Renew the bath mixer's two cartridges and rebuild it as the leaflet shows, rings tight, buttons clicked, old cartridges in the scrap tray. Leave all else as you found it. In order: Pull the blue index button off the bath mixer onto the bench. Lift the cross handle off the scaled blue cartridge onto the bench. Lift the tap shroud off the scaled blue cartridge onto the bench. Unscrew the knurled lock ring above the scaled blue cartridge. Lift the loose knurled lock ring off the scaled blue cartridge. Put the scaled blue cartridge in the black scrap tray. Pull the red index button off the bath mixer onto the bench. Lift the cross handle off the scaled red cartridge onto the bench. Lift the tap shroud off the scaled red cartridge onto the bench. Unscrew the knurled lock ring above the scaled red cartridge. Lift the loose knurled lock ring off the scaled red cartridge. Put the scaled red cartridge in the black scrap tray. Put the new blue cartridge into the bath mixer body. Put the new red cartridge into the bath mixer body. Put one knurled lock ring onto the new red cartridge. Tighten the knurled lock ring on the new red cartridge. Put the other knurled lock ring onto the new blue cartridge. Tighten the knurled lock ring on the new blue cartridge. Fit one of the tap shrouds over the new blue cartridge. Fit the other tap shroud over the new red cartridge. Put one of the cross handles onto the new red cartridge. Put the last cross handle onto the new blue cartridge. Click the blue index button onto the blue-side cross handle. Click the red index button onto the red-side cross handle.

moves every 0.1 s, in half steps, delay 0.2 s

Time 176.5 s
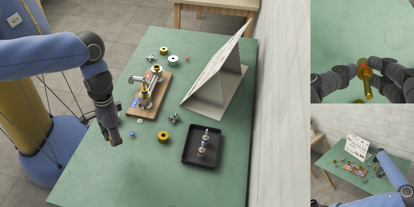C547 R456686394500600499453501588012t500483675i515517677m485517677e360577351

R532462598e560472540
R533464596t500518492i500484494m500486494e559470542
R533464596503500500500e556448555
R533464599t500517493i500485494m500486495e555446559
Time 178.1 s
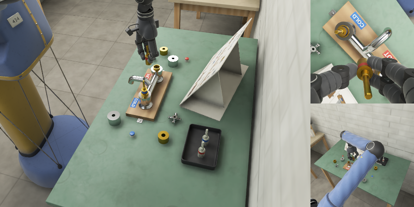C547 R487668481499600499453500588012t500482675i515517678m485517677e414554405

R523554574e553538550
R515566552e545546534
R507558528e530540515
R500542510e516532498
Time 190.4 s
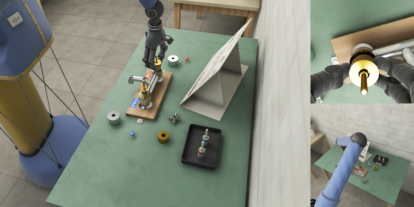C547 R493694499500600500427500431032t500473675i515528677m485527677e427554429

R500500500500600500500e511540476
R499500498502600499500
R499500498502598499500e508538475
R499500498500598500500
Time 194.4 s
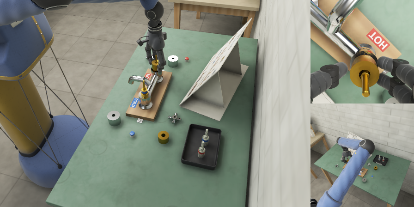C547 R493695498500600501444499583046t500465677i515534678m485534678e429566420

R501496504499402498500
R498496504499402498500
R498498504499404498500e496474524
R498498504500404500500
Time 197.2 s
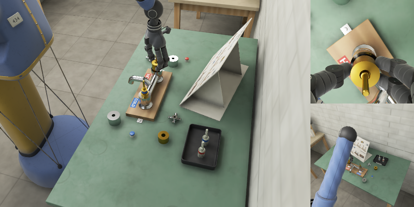C547 R493694500500600500540500408034t500473677i515528678m485529678e422540444

R500498503500602500500t500521492i500484495m500481494
R500496503500602500500t500526490i500482494m500479493
R500496503500602500500t500525490e514538469
R500496503500598500500
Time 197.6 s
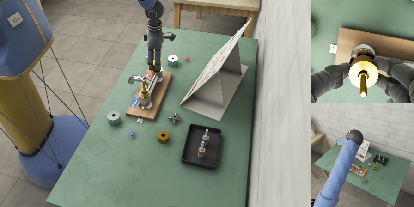C547 R493695499500600500463500407032t500472676i515526677m485527678e425547435

R500496503500598500500
R500498503501598502500e513538472
R498498501501598502500
R498496501500598500500
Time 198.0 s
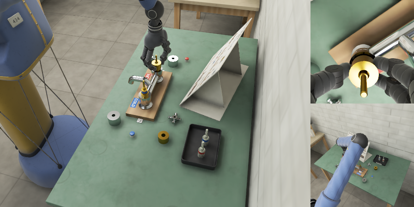C547 R493695499500600500409500458032t500472676i515526677m485528678e427554429

R498496501500596500500e510536477
R498496501500596500500
R498496501500598500500
R498496501500598500500e509536480
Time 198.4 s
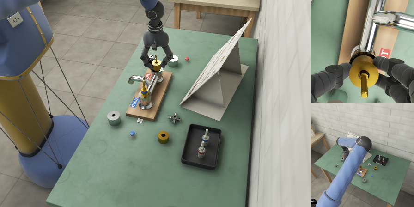C547 R493695498500600500405500531032t500472676i515526677m485528678e429562423

R498496501500598500500
R498496501500598500500e508532484
R498496501500598500500
R498496501500596500500
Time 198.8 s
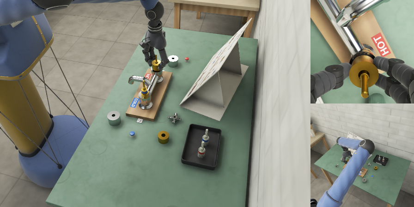C547 R493695498500600500452500588032t500473676i515527677m485528678e430569419

R498496501500594500500e506532485
R498496501500594500500
R497496502500594500500e505526491
R498496501500594500500
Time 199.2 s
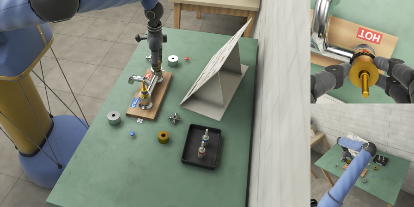C547 R493695498500600500523500597032t500473676i515527677m485528678e431576415

R498496501500594500500
R498496501500594500500e507528492
R498496501500592500500
R498496501500592500500
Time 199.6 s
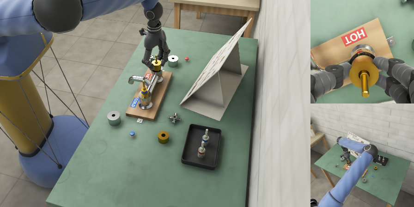C547 R492695499500600500582500557032t500473676i515527677m485528678e432582413

R498496501500576500500e505522496
R498496501500538500500
hold
hold
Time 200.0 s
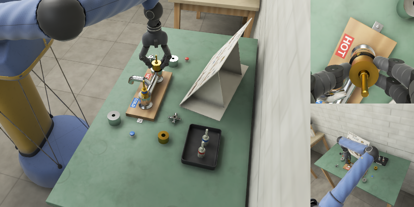C547 R492695499500600500600500509032t500473676i515527677m485528678e433586412

Rt500520493i500485496m500482495e499490506
Rt500508498i500494499m500493499e497478510
Rt500499500i500501500m500501500
R497498500500490500500t500498500i500502500m500502500e499484508
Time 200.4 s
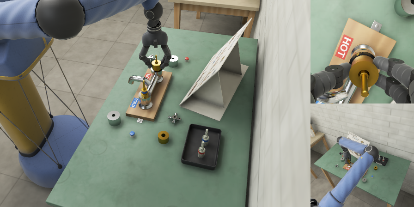C547 R492695499500600500600500509033t500472676i515527678m485528678e433583413

R499498498500456500500t500497499i500503499m500503499e496474511
R500496500499424498500t500496500i500503500m500504500
R498498501499410498500t500495500i500504500
R498496501499406498500i500504500e497476512
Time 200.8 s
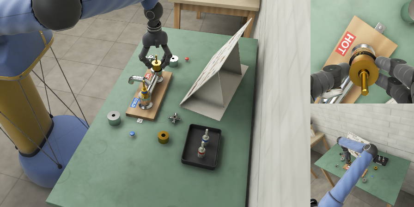C547 R492695498500600500592500539040t500468676i515531678m485531678e432578414

R500498500498406501500i500502500
R500496503500406500500m500501500e497474515
R500498503500408500500t500500501
R500496500499412498500e499492506
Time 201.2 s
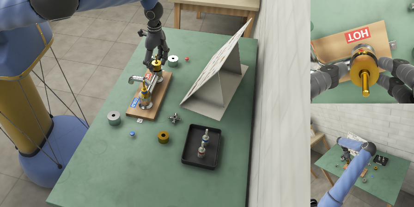C547 R493695498500600500543500590046t500465676i515534678m485533678e430572417

R501496502499416498500
R501498502500414500500
R500498503500408500500e498478517
R499498506499404498500
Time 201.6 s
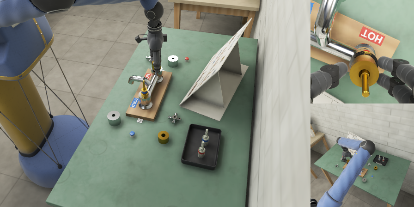C547 R493695498500600500477500597047t500465677i515534678m485534678e430568419

R501496504499404498500e496470524
R501496504500402500500
R498496504500402500500
R498498504499404498500e494472525
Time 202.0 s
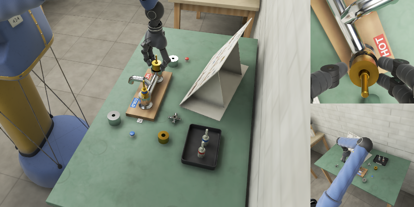C547 R493695499500600500417500556047t500465677i515534678m485534678e429561424

R498498504499404498500
R499496506500402500500
R498496504500402500500e495470529
R498496504499402498500
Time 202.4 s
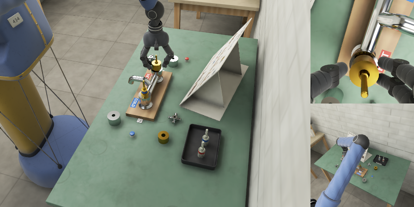C547 R494695499500600500401500484047t500465677i515534678m485534678e427554430

R497498505499402498500
R497498505500400500500e492472532
R497496502500398500500
R497496502500398500500
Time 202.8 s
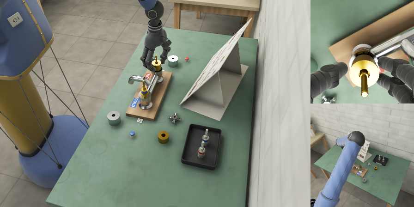C547 R493695499500600500440500420047t500465677i515534678m485534678e425546437

R497498502500398500500e491472537
R497498502500398500500
R494496502500400500500
R496496501499402498500e491476540
